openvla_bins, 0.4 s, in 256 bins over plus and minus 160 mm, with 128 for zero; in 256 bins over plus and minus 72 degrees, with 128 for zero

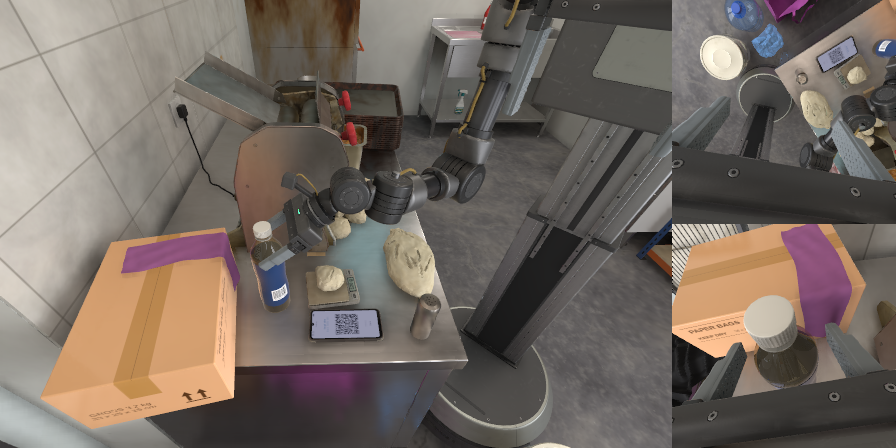R -145 46 633, -81 53 24, -22 -66 72, 86. L 223 -96 280, -1 75 66, -73 -46 51, 110. Camera 650, 1 -75 -66

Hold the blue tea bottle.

119 153 148 125 126 143 200 128 128 128 128 128 128 255
